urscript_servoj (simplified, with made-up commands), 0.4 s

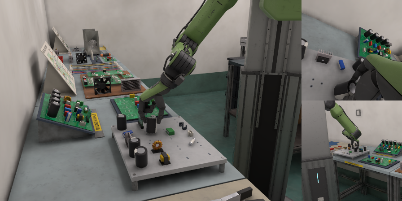R joints -11 37 106 -95 93, 356 -445 46, 1 1 -100, 8 -100 -1, 17, tips 15 23 124, 15 67 125, 6 43 72, -10 41 64. Torso joints 809. Base. Camera 1183 -227 414, -91 -24 -33, -25 97 -2
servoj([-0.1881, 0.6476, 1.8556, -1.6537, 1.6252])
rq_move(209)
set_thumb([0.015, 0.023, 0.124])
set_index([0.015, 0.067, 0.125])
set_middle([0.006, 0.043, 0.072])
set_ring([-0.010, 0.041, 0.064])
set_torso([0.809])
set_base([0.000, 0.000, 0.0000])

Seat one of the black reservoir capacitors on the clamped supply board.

rq_move(250)
set_thumb([0.016, 0.041, 0.119])
set_index([0.017, 0.049, 0.120])
set_middle([0.006, 0.043, 0.068])
set_ring([-0.010, 0.041, 0.060])
set_base([0.000, 0.000, -0.0001])
